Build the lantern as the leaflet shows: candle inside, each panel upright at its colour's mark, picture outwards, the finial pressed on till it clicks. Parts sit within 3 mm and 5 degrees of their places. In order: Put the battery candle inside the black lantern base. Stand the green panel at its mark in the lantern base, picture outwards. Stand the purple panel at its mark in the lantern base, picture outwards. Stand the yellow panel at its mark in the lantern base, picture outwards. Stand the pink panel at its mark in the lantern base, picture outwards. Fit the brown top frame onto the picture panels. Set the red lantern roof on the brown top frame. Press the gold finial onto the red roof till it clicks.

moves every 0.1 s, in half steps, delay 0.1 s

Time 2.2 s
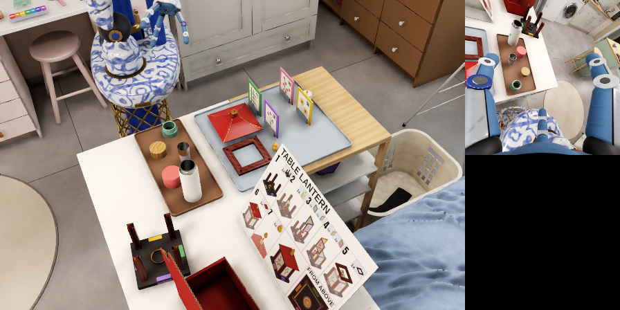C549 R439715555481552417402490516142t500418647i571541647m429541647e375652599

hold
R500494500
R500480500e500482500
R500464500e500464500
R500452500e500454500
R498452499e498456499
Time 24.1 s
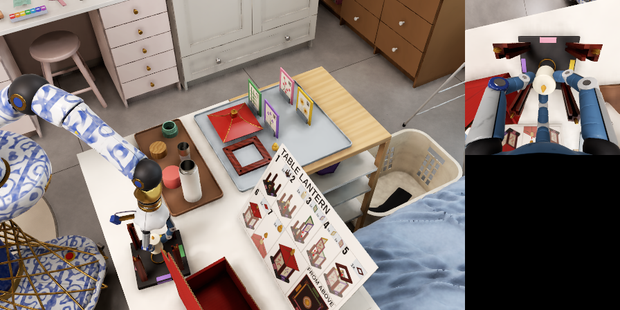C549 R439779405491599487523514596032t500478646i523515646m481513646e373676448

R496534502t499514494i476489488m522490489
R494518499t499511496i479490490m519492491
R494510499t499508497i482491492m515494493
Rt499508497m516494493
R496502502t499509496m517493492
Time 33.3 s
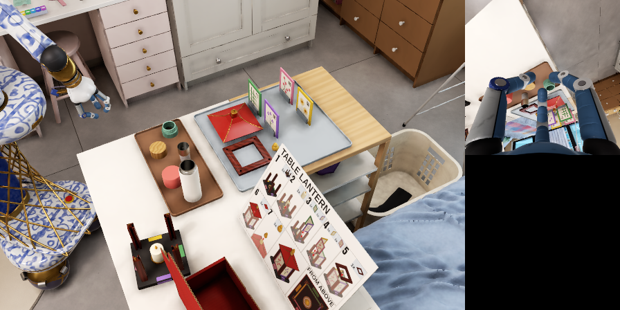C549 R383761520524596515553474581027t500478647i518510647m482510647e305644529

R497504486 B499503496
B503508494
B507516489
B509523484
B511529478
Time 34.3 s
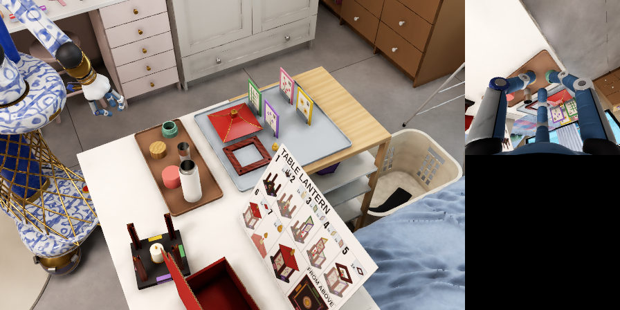C549 R397761522526596512563474573027t500478647i518510647m482510647e319643543

B525560457
B525563454
B527566452
B530567450
B529568449
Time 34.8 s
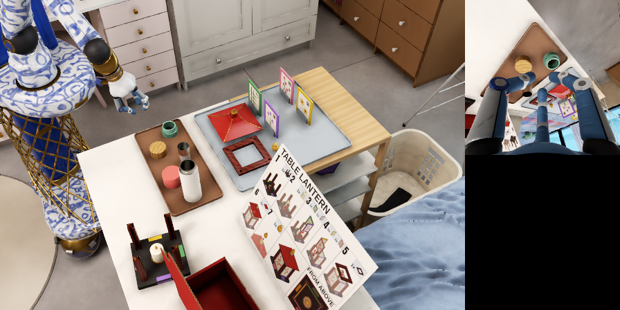C549 R418762523527596508575474561027t500478647i518511647m482510647e348646555

B527568450
B527568450
B527568450
B526566451
B525562454
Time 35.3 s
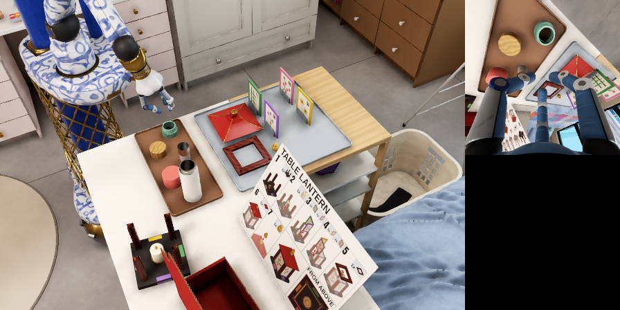C549 R439761522528596503585474546027t500478647i518511647m482510647e377646565

B524560456
B523557458
B521552461
B519548465
B516542469
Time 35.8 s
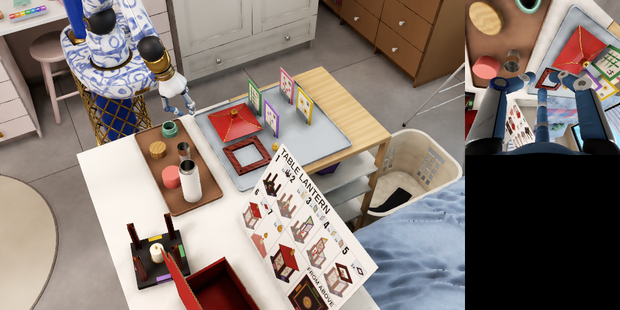C549 R457761517528596498591474532027t500478647i518511647m482510647e403646569

B514537473
B511530478
B509524483
B506517487
B504510492
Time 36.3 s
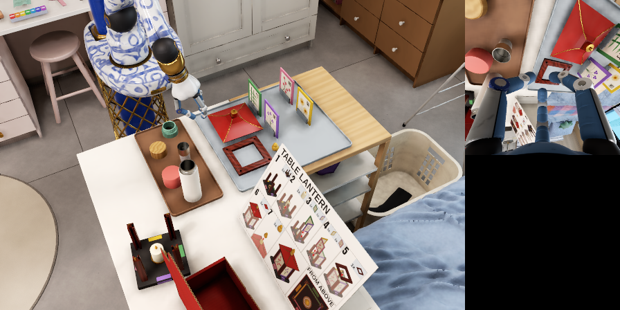C549 R466761513528596496593474524027t500478647i518511647m482510647e418646570

hold
hold
hold
hold
R512498514506498502500
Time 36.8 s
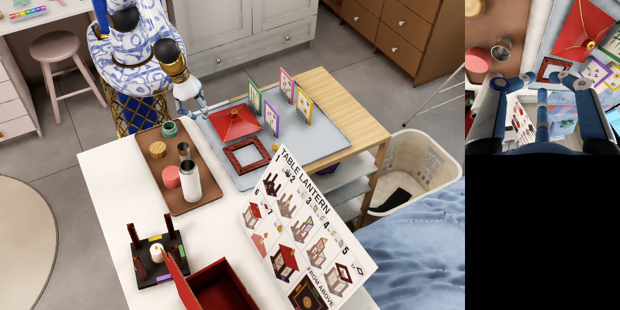C549 R467761512528596496594474524027t500478647i518511647m482510647e421646569

R524498528515496504500
R540496543525494506500
R550496553531494508500
R554496558533492510500
R556496559533492512500
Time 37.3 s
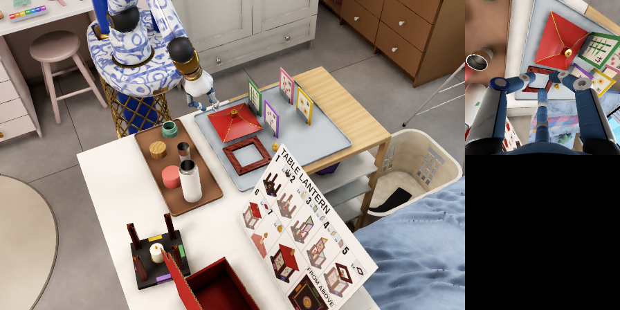C549 R476760523523596515594474522027t500478647i518511647m482510647e425648568

R556496559532490514500
R557496560531488516500
R557498560530488517500
R559498562527486518500
R560496563524486521500
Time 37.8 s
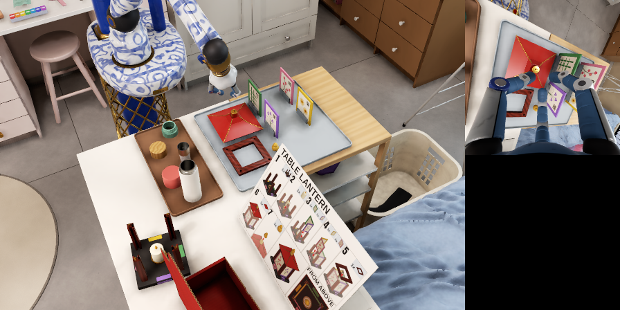C549 R491759540506590543595481525027t500478647i518511647m482510647e437656563

R559496564523484522500e568554496
R561498566522482524500e572560501
R562498567519482522500e570566503
R559504564516482522500
R551510556513484520500
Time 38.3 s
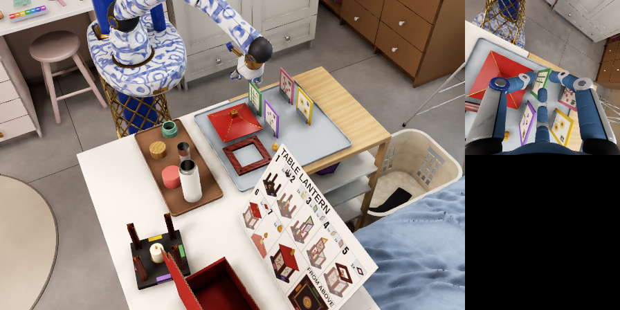C549 R506758557481579558593495538027t500478647i518511647m482510647e455671562

R532520537509490512500
R514528515
R502522501
R500512500500500500500
R500506500
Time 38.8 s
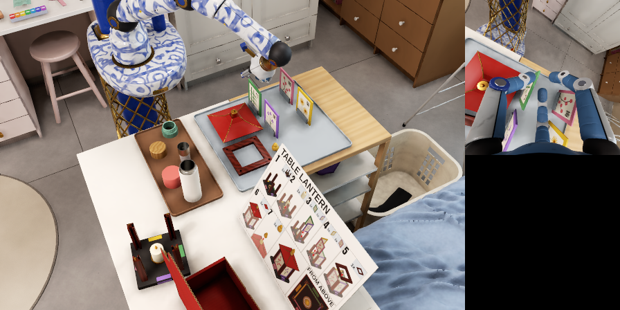C549 R512763563471574560590500543027t500478647i518511647m482511647e464683562

R500504500
hold
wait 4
R500498497
hold
hold
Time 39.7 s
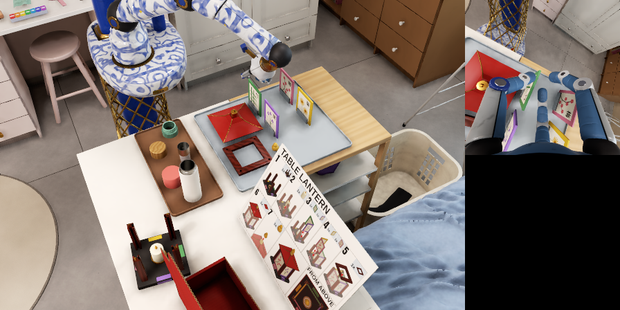C549 R512764563471574560590500543027t500478647i518511647m482511647e465684562

hold
R503516500501500498500
R505536496
R505552496
R502556497498502499500
